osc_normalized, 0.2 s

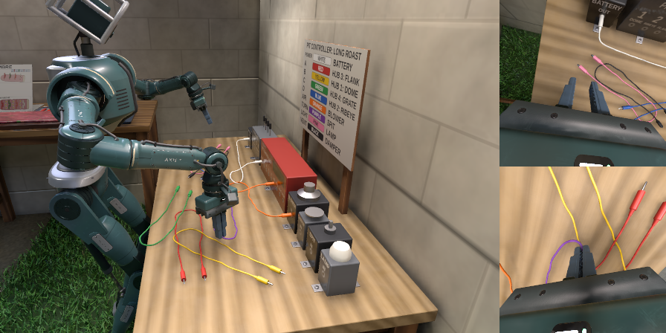R 421 -481 42, 6 -7 -100, -81 -59 0, 3. L 437 313 136, 41 0 -91, 0 -100 0, 26. Base. Camera 369 -1261 579, 15 90 -40, 99 -16 1

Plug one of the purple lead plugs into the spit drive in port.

[-0.012, -0.260, -0.012, -0.009, -0.007, -0.093, 0.99, 0.000, 0.000, 0.000, 0.000, 0.000, 0.000, 0.52, 0.000, 0.000, 0.000]
